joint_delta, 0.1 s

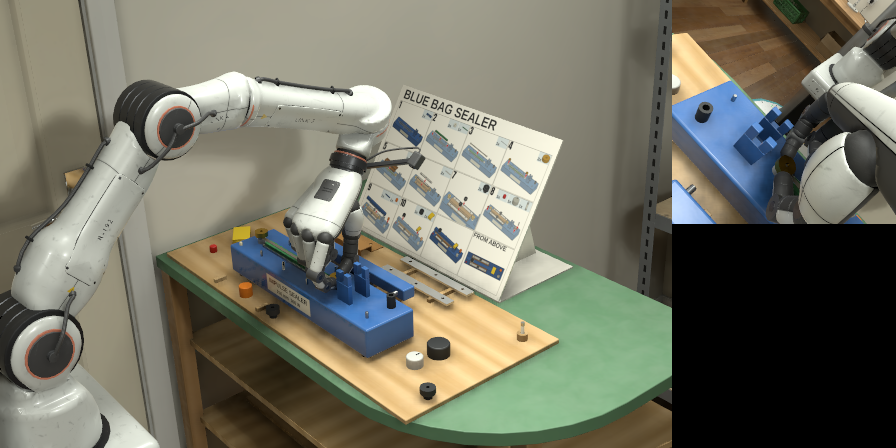R joints -4 38 72 -59 136 116, 581 -12 75, -2 -1 -100, -95 -30 2, 6, tips 22 47 154, 26 84 156, 9 64 89, -14 60 80, -31 59 73. Torso joints 457. Base. Camera -321 -1293 960, 52 73 -44, 80 -60 -5

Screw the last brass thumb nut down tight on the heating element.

R510504492520508534494t504515494i502485493m500499500r500502499l501499501 B500500500
